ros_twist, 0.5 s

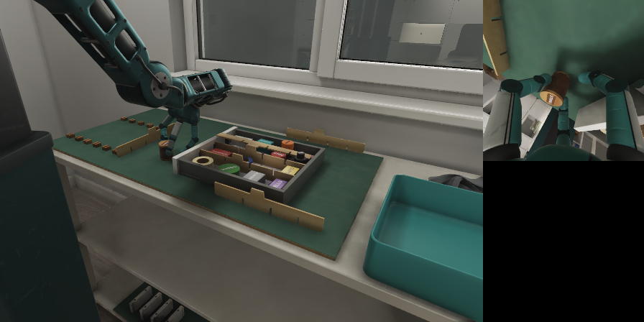R 474 -44 41, -24 35 -91, -45 -87 -21, 50, tips 0 -31 153, 32 18 153, -27 16 155. Base. Camera -342 -352 407, 89 10 -43, 12 -99 1

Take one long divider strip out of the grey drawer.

twist: {linear: {x: 0.000, y: 0.000, z: 0.000}, angular: {x: 0.00, y: 0.00, z: 0.00}}
gripper: {position: 0.067}
thumb: {thumb_x: 0.000, thumb_y: -0.017, thumb_z: 0.000}
index: {index_x: 0.011, index_y: 0.007, index_z: 0.000}
middle: {middle_x: -0.017, middle_y: 0.010, middle_z: -0.004}
cmd_vel: {linear: {x: 0.000, y: 0.000}, angular: {z: 0.000}}
